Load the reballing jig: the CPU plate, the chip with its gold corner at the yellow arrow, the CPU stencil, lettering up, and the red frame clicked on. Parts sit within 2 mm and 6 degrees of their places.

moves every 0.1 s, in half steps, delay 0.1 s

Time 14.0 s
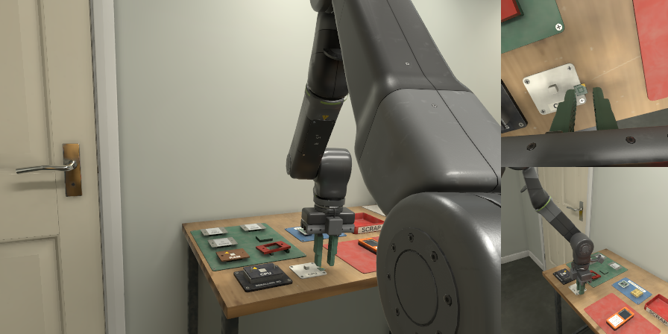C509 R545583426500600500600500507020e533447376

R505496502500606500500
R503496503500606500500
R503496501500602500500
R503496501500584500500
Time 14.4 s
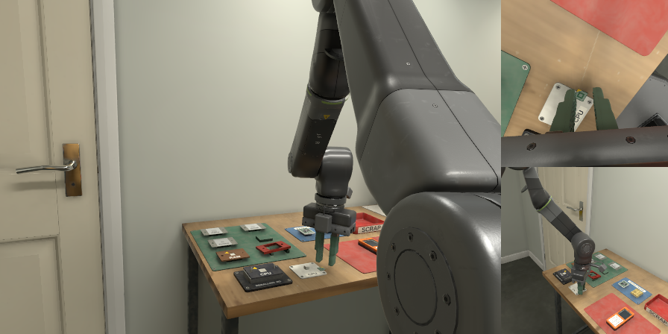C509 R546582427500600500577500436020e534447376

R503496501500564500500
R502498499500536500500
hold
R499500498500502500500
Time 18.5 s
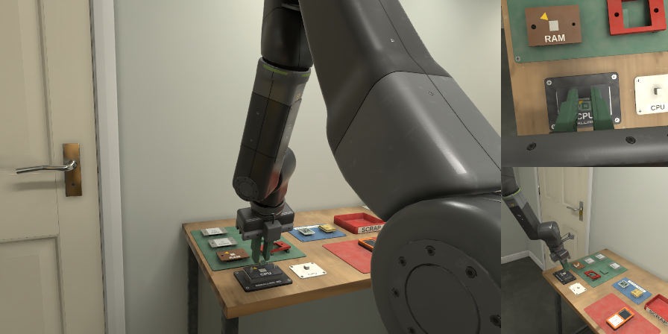C509 R507577418496594532593492537015e513439360

hold
R502502499502500499500
R501504497
hold
hold
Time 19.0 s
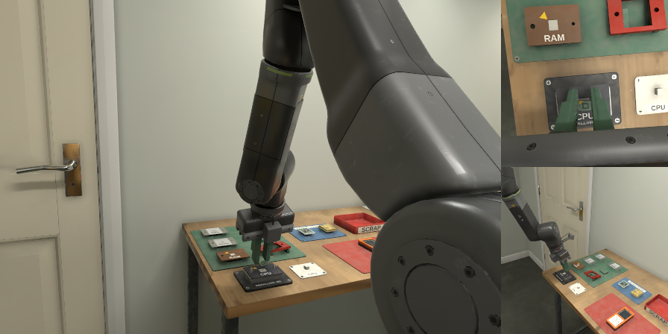C509 R507577418496594533593491537015e513439361

hold
hold
R501500497
hold
hold
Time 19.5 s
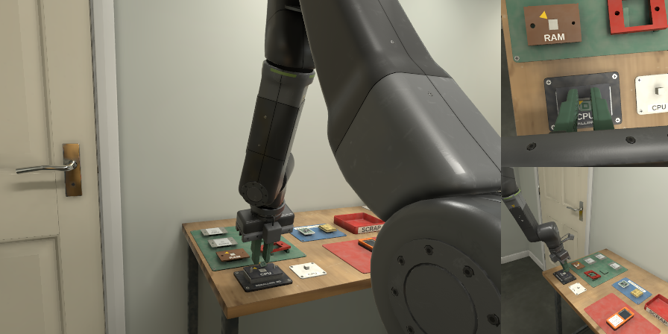C509 R507578417496594533593491537015e514439362

R501498497501500502500
hold
hold
R503498503
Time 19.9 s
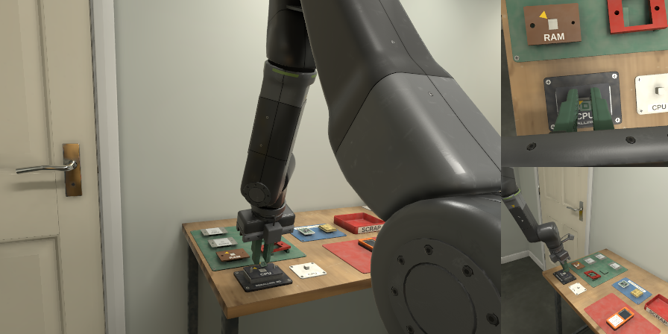C509 R507578417495594533593492537015e514439362

R504498505
R503494503
R500492500
R500490500
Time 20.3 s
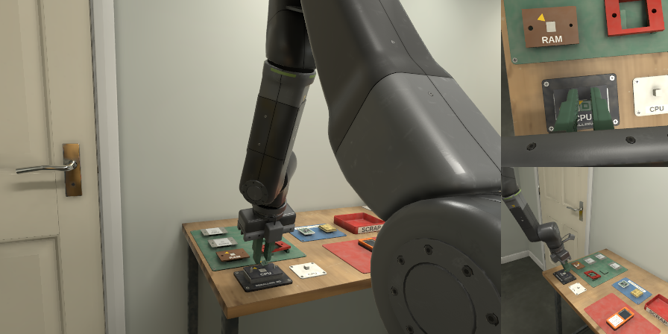C509 R508577418495594533593492537015e514439362

R502492499
R501494497
hold
hold
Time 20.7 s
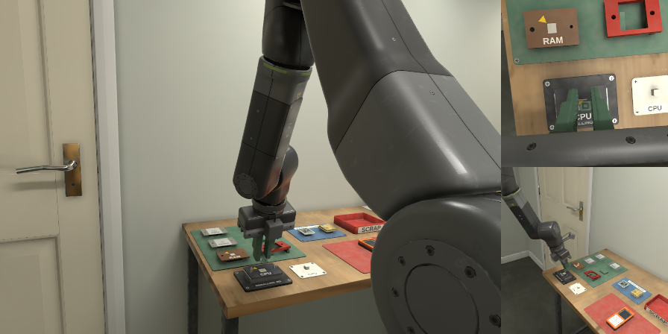C509 R508576418495594533593492537015e513438360

hold
hold
R502496499e501502491
Re502504482
Re504508475
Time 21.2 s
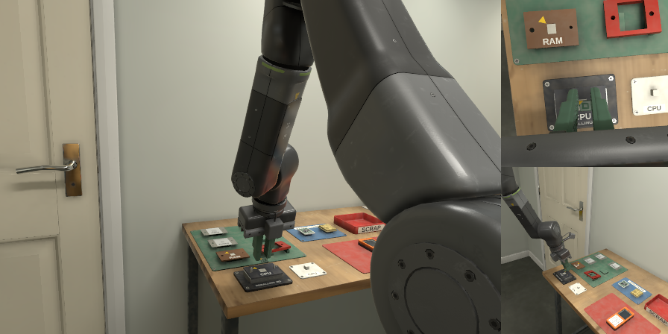C509 R508576419495594533593492537015e513438359

Re507512472
Re508514469
Re510516469
Re512516468
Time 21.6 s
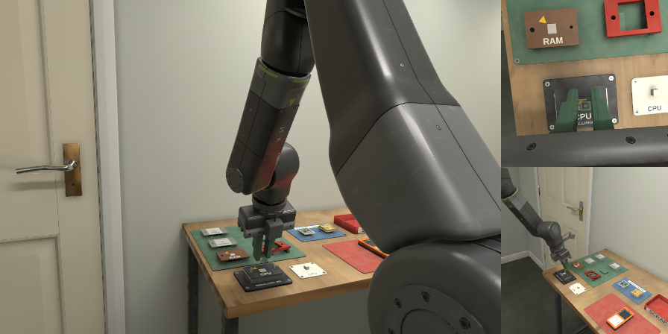C509 R508576418495594533593492537015e515441354

Re511518471
Re510516475
R499500498e508514480
Re504512488
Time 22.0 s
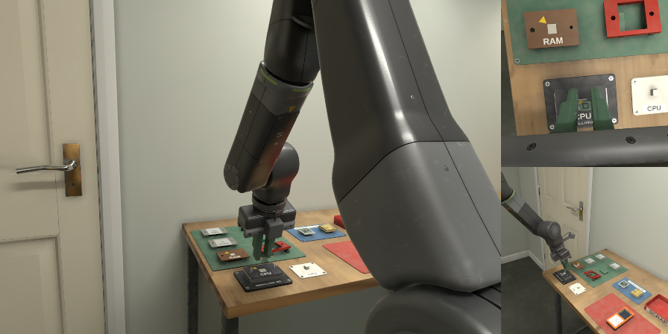C509 R508576418495594533593492537015e517444348

hold
R502498499
hold
hold
hold
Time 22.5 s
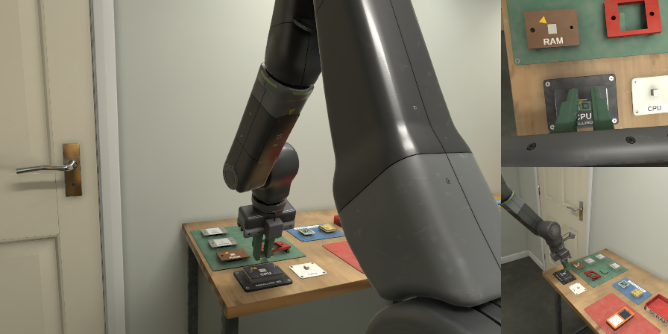C509 R508576418495594533593492537015e518446346

R501504496
R500508494502500499500
R498510494
R498510494
R501508496
